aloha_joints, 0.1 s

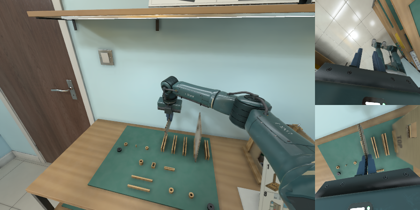R joints 82 38 -82 62 -108 84 65, 621 -333 200, 16 -13 -98, -65 -76 -1, 5. L joints 142 82 -115 125 111 -108 44, 308 350 376, 0 0 -100, 0 -100 0, 31. Torso joints 447. Base. Head -24 30. Camera 112 -37 620, 79 -35 -50, -41 -91 0
[2.477, 1.438, -1.999, 2.179, 1.939, -1.892, 0.776, 0.28, 1.427, 0.668, -1.428, 1.077, -1.880, 1.467, 1.126, 0.04, 0.447, 0.000, 0.000, 0.000, -0.419, 0.524]

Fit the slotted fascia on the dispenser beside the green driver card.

[2.477, 1.438, -1.999, 2.180, 1.938, -1.891, 0.776, 0.28, 1.495, 0.774, -1.435, 1.206, -1.842, 1.555, 1.223, 0.05, 0.447, 0.000, 0.000, 0.000, -0.417, 0.527]
